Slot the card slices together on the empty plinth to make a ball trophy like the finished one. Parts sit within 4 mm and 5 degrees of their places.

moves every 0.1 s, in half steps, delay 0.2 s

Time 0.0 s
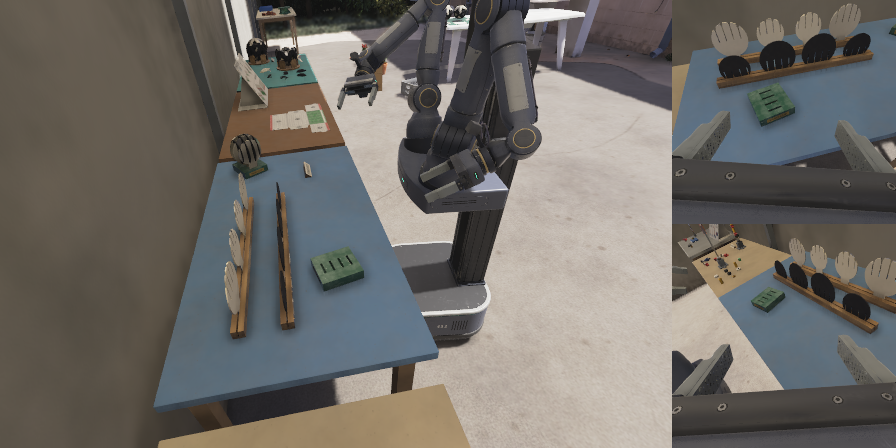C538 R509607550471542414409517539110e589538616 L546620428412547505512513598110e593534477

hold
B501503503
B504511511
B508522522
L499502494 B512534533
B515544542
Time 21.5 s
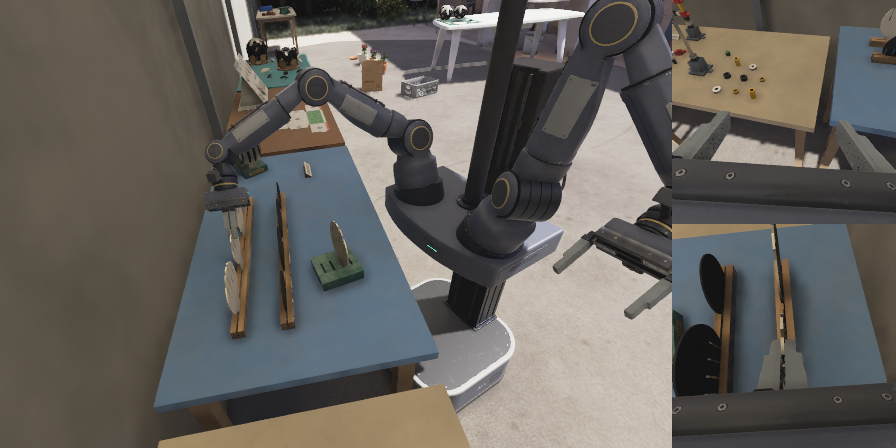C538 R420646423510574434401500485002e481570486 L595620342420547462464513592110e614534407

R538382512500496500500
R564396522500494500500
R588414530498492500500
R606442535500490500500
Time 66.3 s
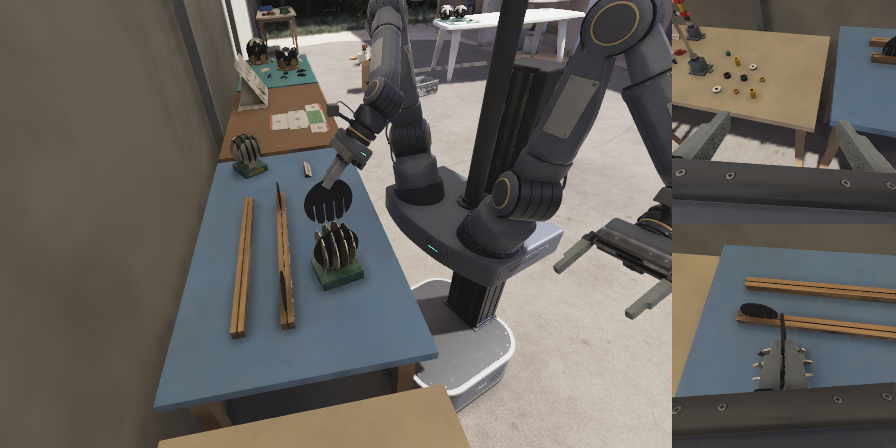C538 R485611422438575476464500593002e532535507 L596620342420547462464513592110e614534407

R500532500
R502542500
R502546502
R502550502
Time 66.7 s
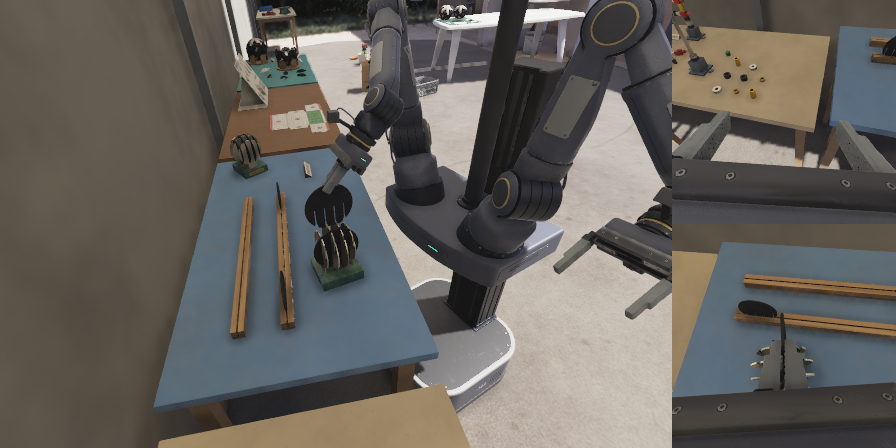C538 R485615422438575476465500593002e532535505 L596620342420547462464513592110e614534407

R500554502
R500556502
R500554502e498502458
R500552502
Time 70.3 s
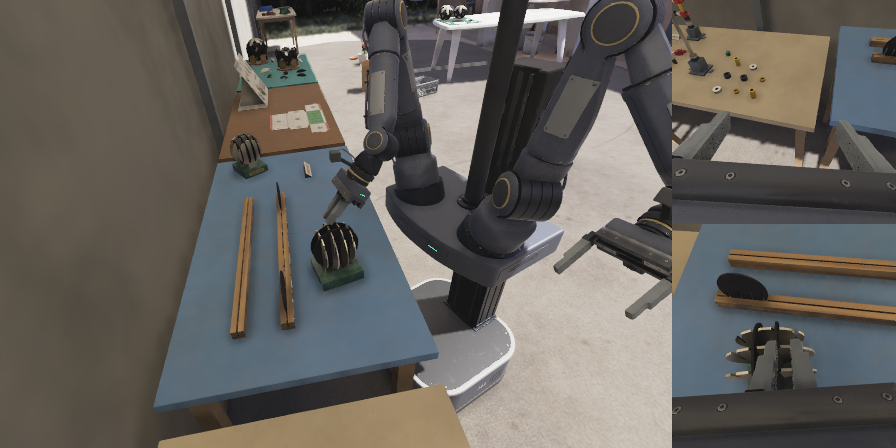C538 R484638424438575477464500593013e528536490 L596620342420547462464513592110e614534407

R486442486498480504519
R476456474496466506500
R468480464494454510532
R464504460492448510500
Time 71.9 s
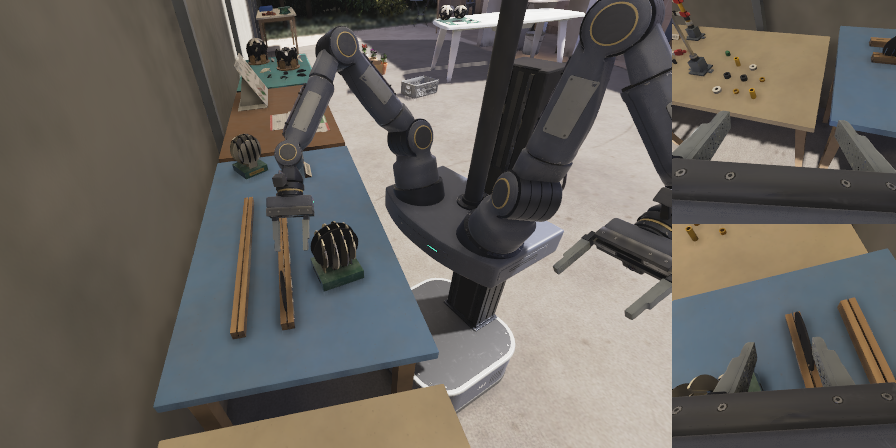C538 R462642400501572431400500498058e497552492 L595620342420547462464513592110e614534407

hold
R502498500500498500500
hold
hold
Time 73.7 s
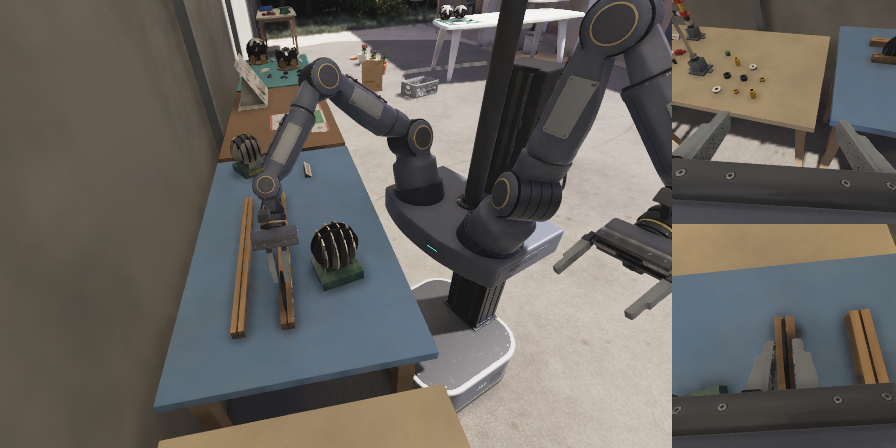C538 R456657390510574434401500485017e486566479 L596620342420547462464513592110e614534407

R500498502500500500483
hold
hold
hold
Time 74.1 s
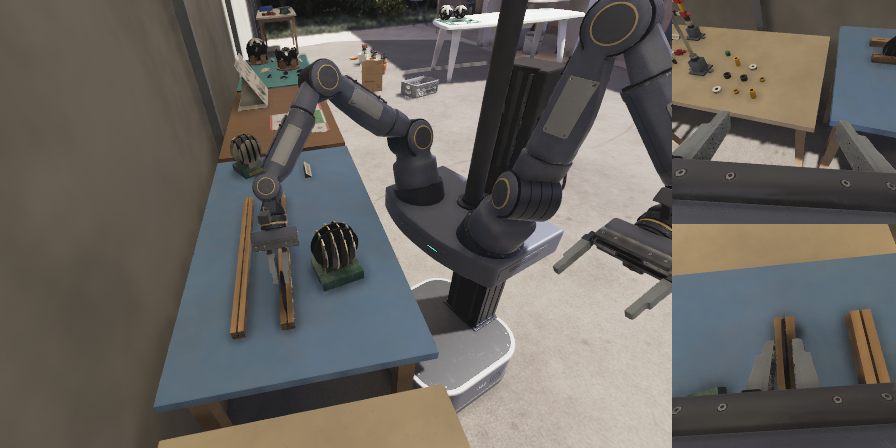C538 R456657390510574434401500485017e486566479 L596620342420547462464513592110e614534407

hold
hold
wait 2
R502486500
R502468500
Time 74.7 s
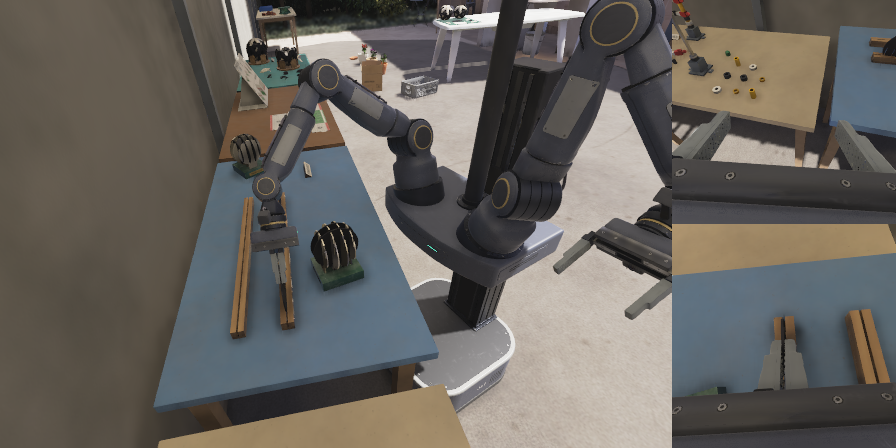C538 R456657390510574434401500485002e486566479 L596620342420547462464513592110e614534407

R502440502498502502500
R506414504498506500500
R518394510492520500500
R532390512484534500500
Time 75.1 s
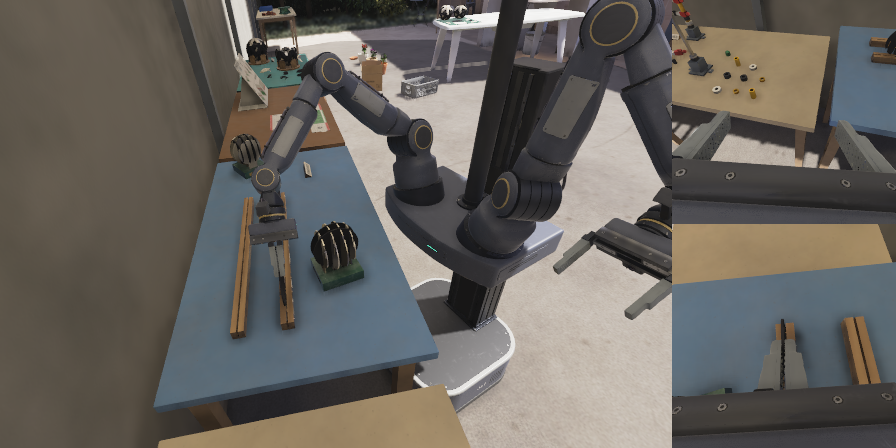C538 R456649390509574433401500486002e488562480 L595620342420547462464513592110e614534407

R542406518478546500500
R546430522476554502500
R548450526480558504500
R550458530484560504500
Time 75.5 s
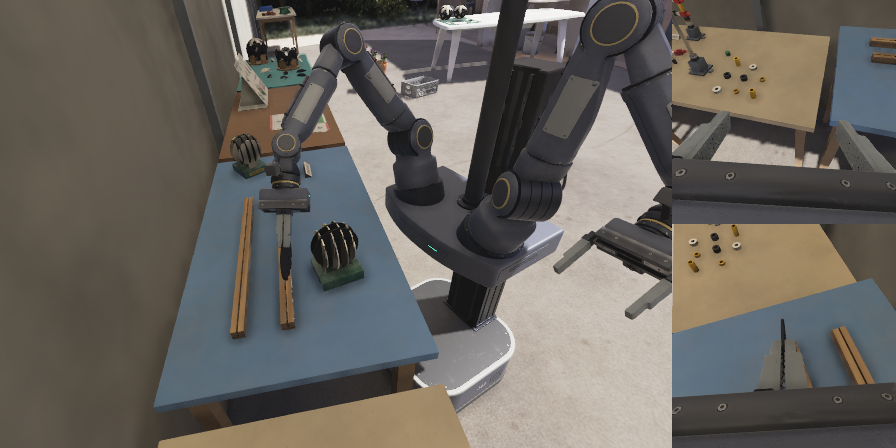C538 R462629392491565425401500512002e501549490 L596620342420547462464513592110e614534407

R546464530492556502500
R542468530498552502500e578464496
R542468528504550498500e566474498
R538476532508548494500e546484500
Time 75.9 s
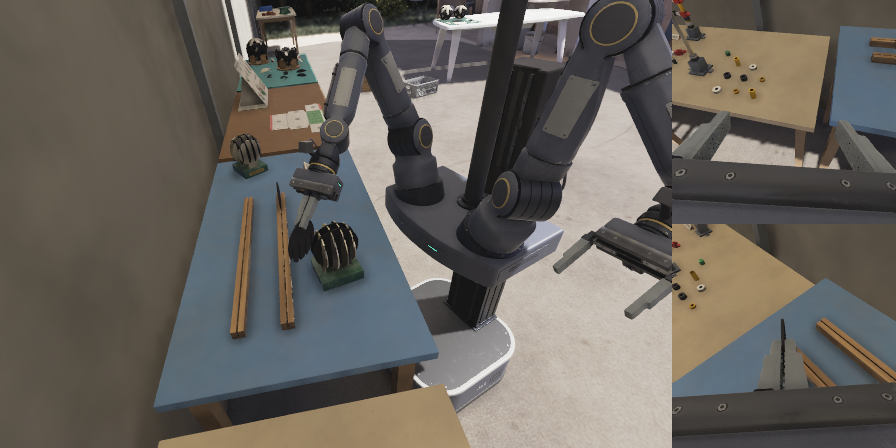C538 R472620398458558430414501551002e515540498 L596620342420547462464513592110e614534407

R540476532510546490500
R544478532512548486500
R550480532514552482500
R548494530512546482500
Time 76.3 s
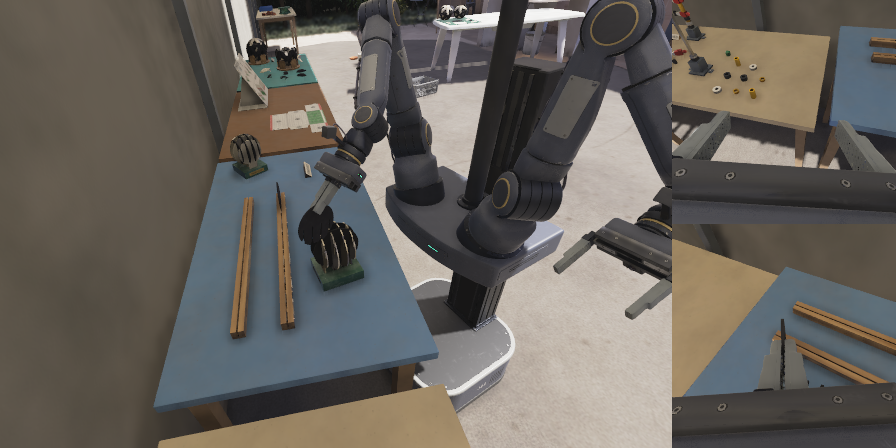C538 R481615404440563450436500577002e526536499 L596620342420547462464513592110e614534407

R538506524508536484500
R520520514504522490500
R508524504
R500518502500502500500
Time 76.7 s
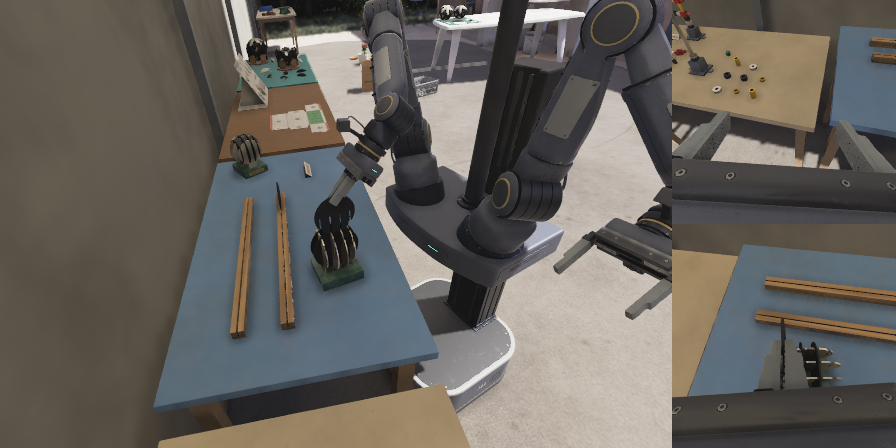C538 R490615410437573474462500593002e528535495 L596620342420547462464513592110e614534407

hold
R500500502
hold
R500500500
R500504500
R500512500
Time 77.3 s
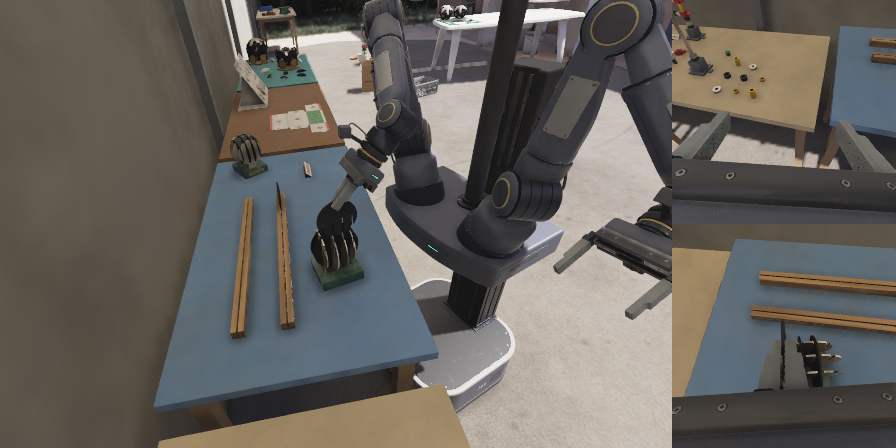C538 R490618410437574476464500593002e528536492 L596620342420547462464513592110e614534407

R500522500
R500530500
R500538502
R500544502
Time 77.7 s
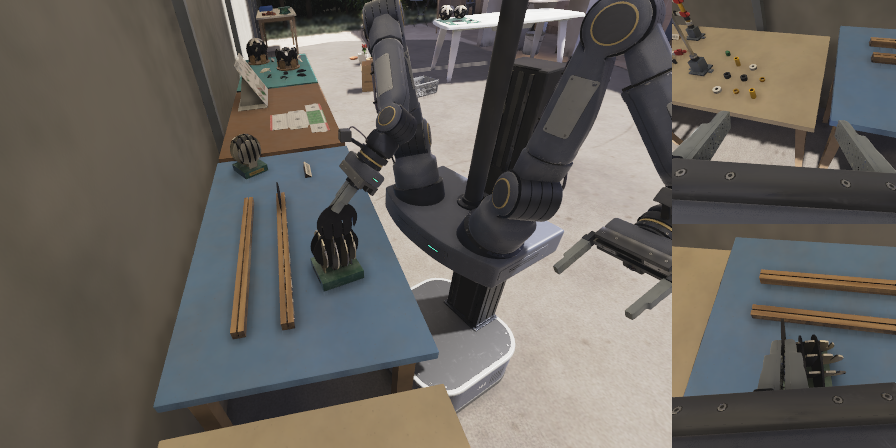C538 R490621410437574476464500593002e527536490 L596620342420547462464513592110e614534407

R502550502
R502554502
R500552502
R500546502
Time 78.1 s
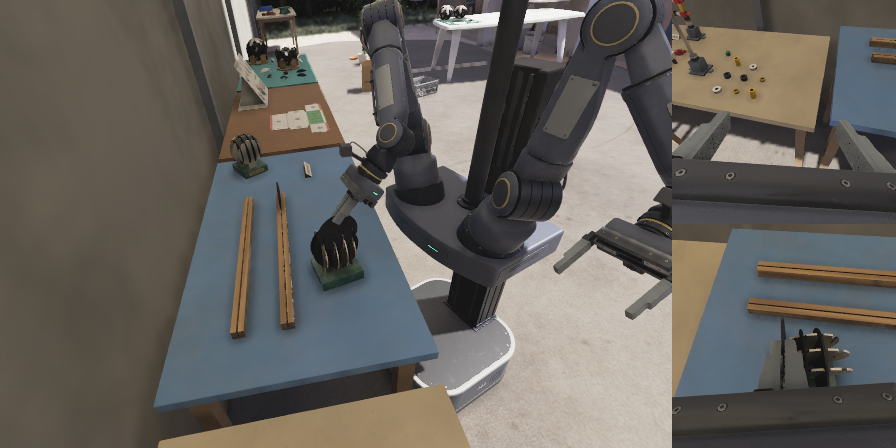C538 R490629410437574476464500593002e526537485 L596620342420547462464513592110e614534407

R500536502
R500522502
R500510502
hold
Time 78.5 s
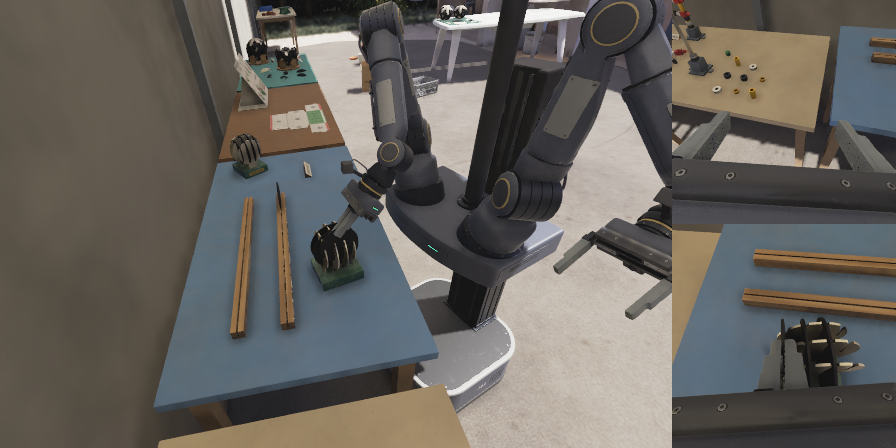C538 R490639410437574476464500593002e525539478 L596620342420547462464513592110e614534407

R500500502
hold
R500500502500500500511
hold
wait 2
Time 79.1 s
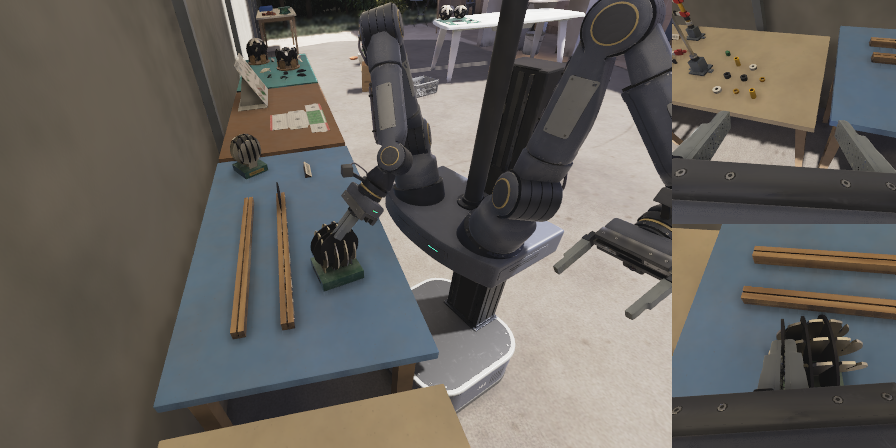C538 R490640410437574476464500593002e525539477 L596620342420547462464513592110e614534407

hold
R500492500
R500482500
R500470502
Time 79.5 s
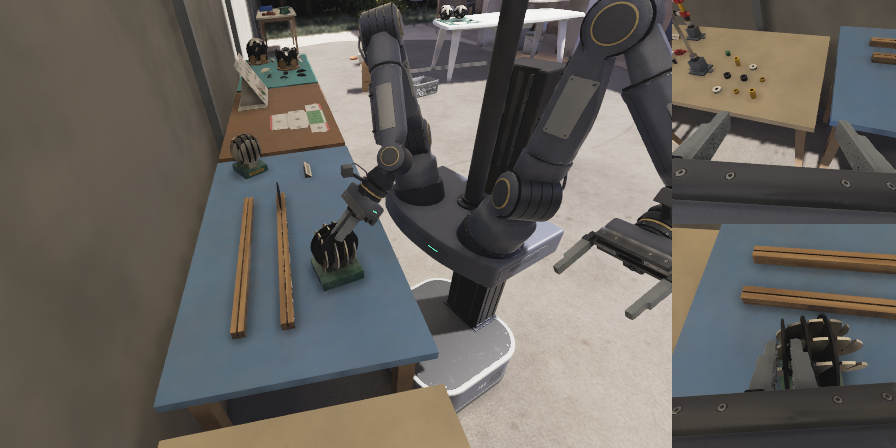C538 R490640410437574476464500593013e525539477 L596620342420547462464513592110e614534407

R502466502
R502474494
R504488488
R504504488
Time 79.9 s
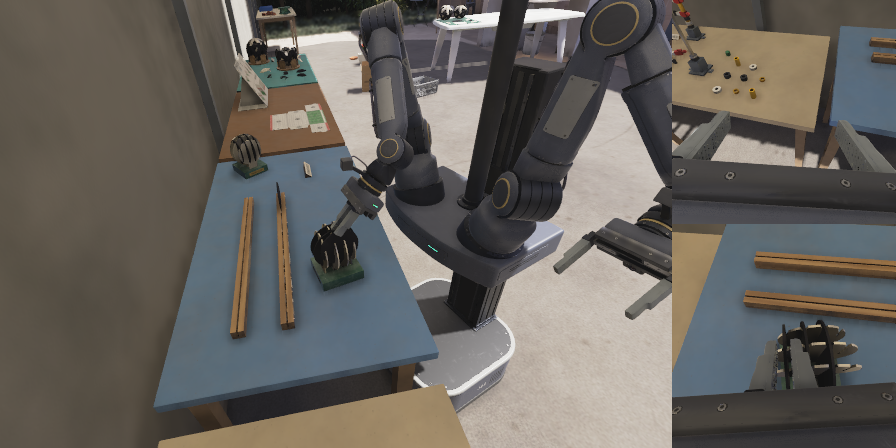C538 R490635410437574476464500593013e525538481 L596620342420547462464513592110e614534407

R504518494
R502528498
R500530502
R500526502
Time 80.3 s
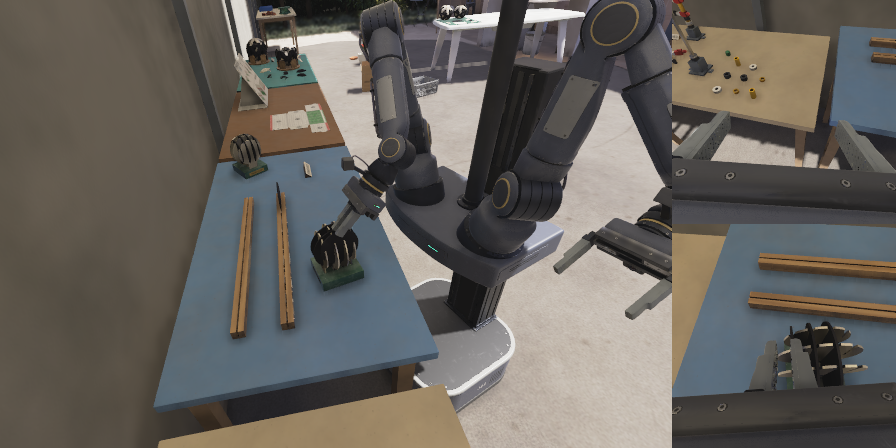C538 R491635407437574476464500593013e525538478 L596620342420547462464513592110e614534407

R500520502
R500514502
hold
hold
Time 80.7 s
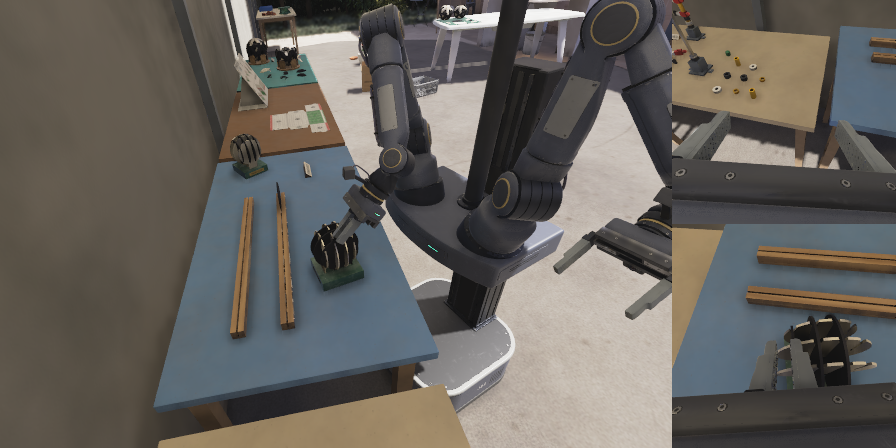C538 R491641407437574476464500593013e525540474 L596620342420547462464513592110e614534407

R500492504
R498478506500502498503
R492458512500506498500
R486448524500512500512
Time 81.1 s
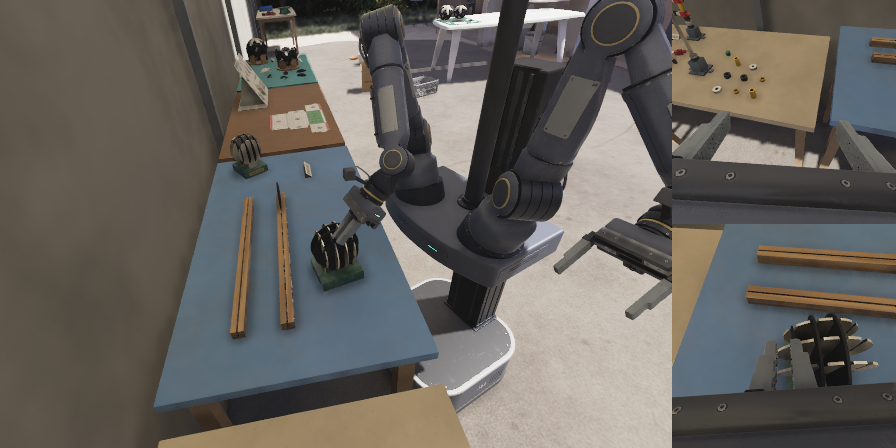C538 R491641407437574476464500593013e525540474 L596621342420547462464512592110e614534407

R472458552500528500500
R456476580500544500511
R445496600500554500500
R443510606500558500509
